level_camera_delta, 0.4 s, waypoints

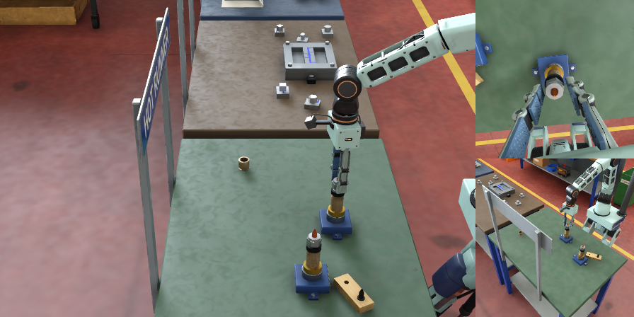R 252 1030 1475, 0 100 1, -13 -1 99, 42. Base. Camera 1179, 0 55 84, 100 1 0

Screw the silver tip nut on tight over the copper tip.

R500500500500396498500 B500500500
